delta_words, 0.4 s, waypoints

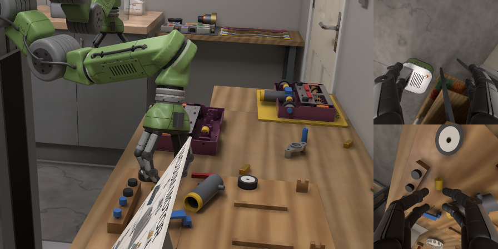R -32 463 939, -6 95 -31, 86 21 47, 26, tips 19 -21 147, 18 21 147, -18 21 147, -18 -21 146. L -268 439 1897, 0 100 0, 96 0 29, 126, tips 18 74 147, 18 -74 147, -18 -74 147, -18 74 147. Base. Camera 524, 1 35 94, 100 -4 0

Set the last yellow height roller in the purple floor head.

R down 30 tipright 1 close 1t500501499i500500500m500499500r500500500 L up 1 tipaway 0 B500500500
